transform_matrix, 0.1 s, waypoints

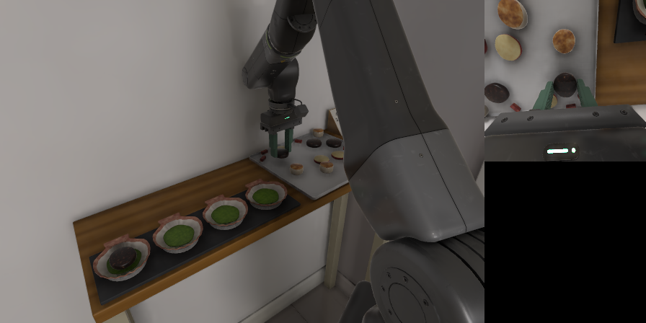R 489 -397 42, 0 0 -100, 34 94 0, 42. Base. Camera 104 265 443, 54 -68 -49, -80 -60 -6
matrix: -0.939 0.344 -0.005 0.489 0.344 0.939 0.001 -0.397 0.005 -0.001 -1.000 0.042; gripper: 0.042
base: 0.000 0.000 0.000

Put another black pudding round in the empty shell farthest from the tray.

matrix: -0.942 0.335 -0.003 0.490 0.335 0.942 0.005 -0.343 0.005 0.003 -1.000 0.073; gripper: 0.041
